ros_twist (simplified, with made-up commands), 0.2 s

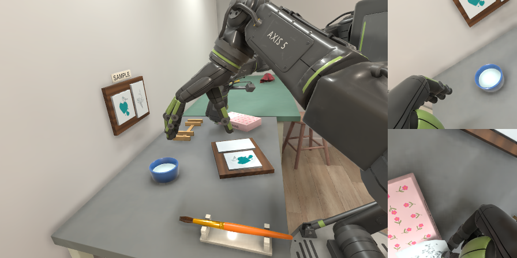R 474 -274 44, 1 -85 -52, 26 50 -82, 0, tips 15 40 125, 16 53 126, 6 44 74, -10 40 66, -21 39 60. L 498 162 173, 0 0 -100, -100 0 0, 96, tips 15 12 123, 21 -106 124, 4 -106 125, -13 -107 122, -28 -104 102. Base. Camera 433 568 341, 18 -91 -38, -98 -15 -11

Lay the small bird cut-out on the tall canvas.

right_twist: {linear: {x: -0.002, y: 0.003, z: 0.107}, angular: {x: 0.14, y: -0.28, z: -0.04}}
right_gripper: {position: 0.001}
right_thumb: {thumb_x: -0.001, thumb_y: 0.011, thumb_z: 0.002}
right_index: {index_x: 0.004, index_y: -0.013, index_z: 0.002}
right_middle: {middle_x: 0.000, middle_y: 0.000, middle_z: -0.010}
right_ring: {ring_x: 0.000, ring_y: 0.005, ring_z: -0.010}
right_little: {little_x: 0.000, little_y: 0.000, little_z: 0.000}
left_twist: {linear: {x: 0.000, y: 0.000, z: 0.000}, angular: {x: 0.00, y: 0.00, z: 0.00}}
left_gripper: {position: 0.096}
left_thumb: {thumb_x: 0.000, thumb_y: 0.000, thumb_z: 0.000}
left_index: {index_x: 0.000, index_y: 0.000, index_z: 0.000}
left_middle: {middle_x: 0.000, middle_y: 0.000, middle_z: 0.000}
left_ring: {ring_x: 0.000, ring_y: 0.000, ring_z: 0.000}
left_little: {little_x: 0.000, little_y: 0.000, little_z: 0.000}
cmd_vel: {linear: {x: 0.000, y: 0.000}, angular: {z: 0.00}}
